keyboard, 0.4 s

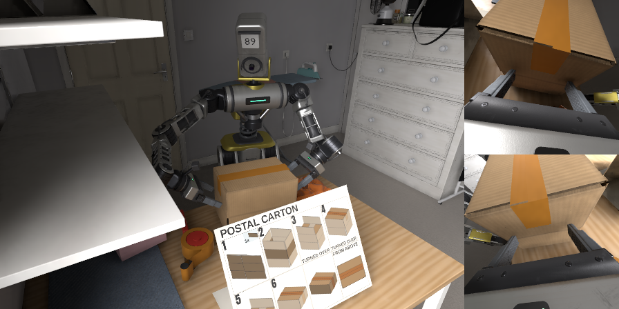R -78 606 899, 77 59 25, 31 0 -95, 100. L 217 604 997, -77 58 -25, -31 0 95, 100. Base. Camera 1495, -1 44 90, 100 2 0

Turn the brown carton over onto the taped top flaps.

R> d8 r10 w3 i2 l7 L> a8 r10 s3 k2 j6
